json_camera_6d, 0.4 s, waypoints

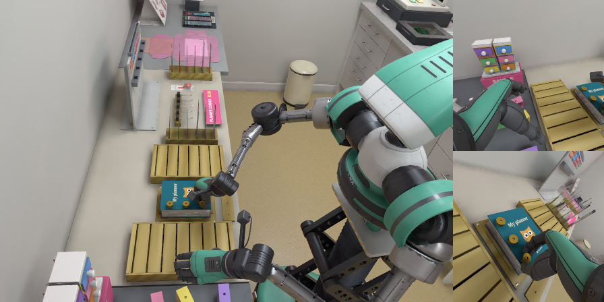R -84 183 1254, -9 75 65, -48 -61 63, 19, tips 14 30 124, 25 64 126, 7 65 126, -9 41 58, -22 41 53. L -66 280 940, -17 26 95, 98 -4 18, 96, tips 15 12 123, 21 -106 124, 4 -106 125, -13 -107 122, -28 -104 102. Base. Camera 1001, 9 -75 -65
{"right": {"position": [-0.084, 0.183, 1.254], "rotation": [-0.874, 0.253, -0.415, -0.477, -0.611, 0.631], "gripper": 0.019, "thumb": [0.014, 0.030, 0.124], "index": [0.025, 0.064, 0.126], "middle": [0.007, 0.065, 0.126], "ring": [-0.009, 0.041, 0.058], "little": [-0.022, 0.041, 0.053]}, "left": {"position": [-0.066, 0.280, 0.940], "rotation": [-0.083, -0.966, 0.245, 0.983, -0.038, 0.182], "gripper": 0.096, "thumb": [0.015, 0.012, 0.123], "index": [0.021, -0.106, 0.124], "middle": [0.004, -0.106, 0.125], "ring": [-0.013, -0.107, 0.122], "little": [-0.028, -0.104, 0.102]}, "base": [0.000, 0.000, 0.000]}

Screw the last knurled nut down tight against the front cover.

{"right": {"position": [-0.082, 0.181, 1.257], "rotation": [-0.283, 0.613, -0.737, -0.956, -0.243, 0.165], "gripper": 0.033, "thumb": [0.015, 0.023, 0.124], "index": [0.024, 0.071, 0.126], "middle": [0.006, 0.071, 0.126], "ring": [-0.009, 0.040, 0.062], "little": [-0.021, 0.039, 0.056]}, "left": {"position": [-0.065, 0.279, 0.940], "rotation": [-0.082, -0.966, 0.246, 0.982, -0.037, 0.183], "gripper": 0.096, "thumb": [0.015, 0.012, 0.123], "index": [0.021, -0.106, 0.124], "middle": [0.004, -0.106, 0.125], "ring": [-0.013, -0.107, 0.122], "little": [-0.028, -0.104, 0.102]}, "base": [0.000, 0.000, 0.000]}
